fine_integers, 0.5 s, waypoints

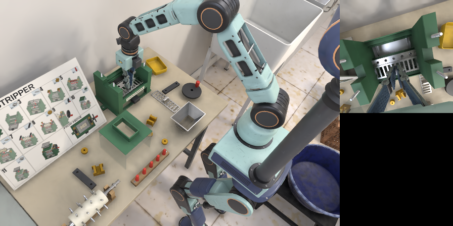R 563 111 865, 0 0 -100, 0 -100 0, 7. Base. Camera -7 683 1749, 31 -52 -80, -75 -64 13
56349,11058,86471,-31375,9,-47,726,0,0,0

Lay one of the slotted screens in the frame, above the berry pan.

56141,11032,86365,-31369,9,-33,45,-24,10,1
